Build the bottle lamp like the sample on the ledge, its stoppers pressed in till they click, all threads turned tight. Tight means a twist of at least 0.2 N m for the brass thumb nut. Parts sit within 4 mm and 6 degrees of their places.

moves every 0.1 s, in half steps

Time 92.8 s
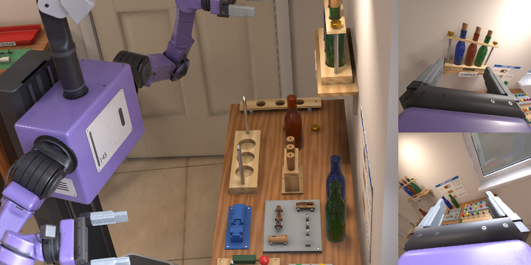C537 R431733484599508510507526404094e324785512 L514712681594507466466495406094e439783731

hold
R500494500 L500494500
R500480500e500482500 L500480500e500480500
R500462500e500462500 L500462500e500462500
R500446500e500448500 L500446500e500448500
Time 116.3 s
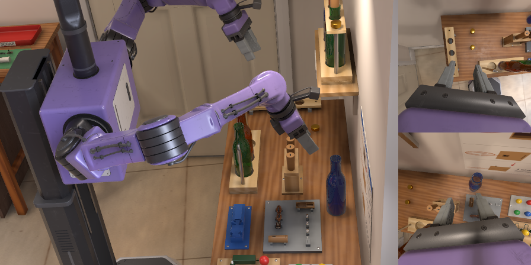C537 R536767584544589508517500401052e452703522 L507761695539591484463500407044e419728752

R576516444501510498500
R556520464
R532518482
R517510492
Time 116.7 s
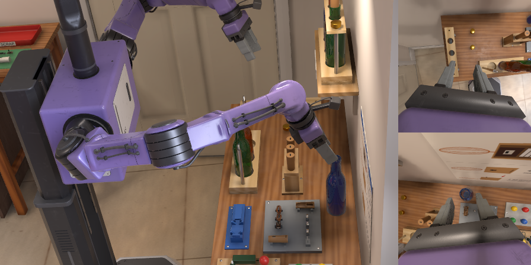C537 R546770578545589507514501401052e455707524 L507761695539591484463500407044e419728752

R507506499
hold
hold
hold
R504508500
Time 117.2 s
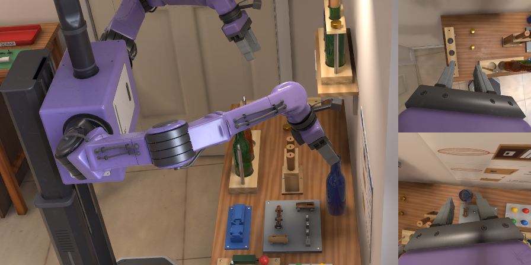C537 R546771578545589507514501401052e455708524 L507761695539591484463499407044e419728752

R511520500
R521540503
R529556504500502500500
R531558503
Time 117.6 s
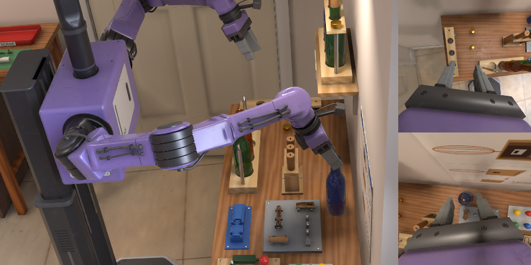C537 R549776578545589507513500401052e458711526 L507761695539591484463500407044e419728752

R527548503
R517530501
R508516501
hold
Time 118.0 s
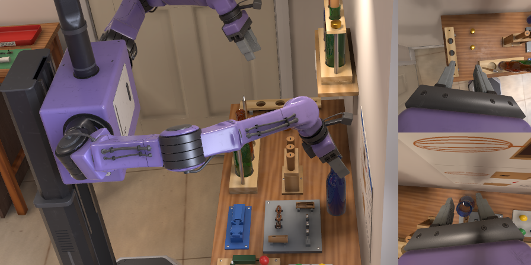C537 R553783578545589506513501401052e460715529 L507761695539591484463499407044e419728752

hold
hold
R500500500500500500460
R500500500500500500460
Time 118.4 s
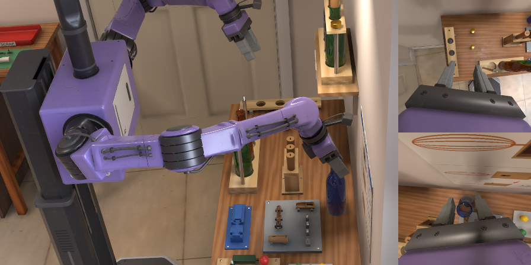C537 R553783579546589506513500401032e460715529 L507761695539591484463499407044e419728752

R500500500500500500469
hold
R500498500
R500486500
R500472500
